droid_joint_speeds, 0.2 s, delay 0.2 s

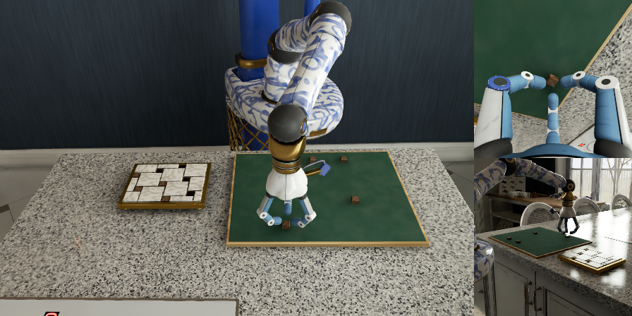R joints 0 59 -46 71 43 67 -20, 587 -239 34, 1 1 -100, 88 -48 1, 26, tips 0 -21 132, 19 10 133, -18 11 133. Torso joints 523. Base. Camera 1227 -547 694, -79 25 -56, 33 94 -5

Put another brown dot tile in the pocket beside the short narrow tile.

[0.02, 0.05, 0.04, -0.01, 0.02, -0.05, -0.03, 0.82, 0.000, 0.000, 0.000, 0.000, 0.000, 0.000, 0.000, 0.000, 0.000, 0.000, 0.000, 0.000, 0.00]
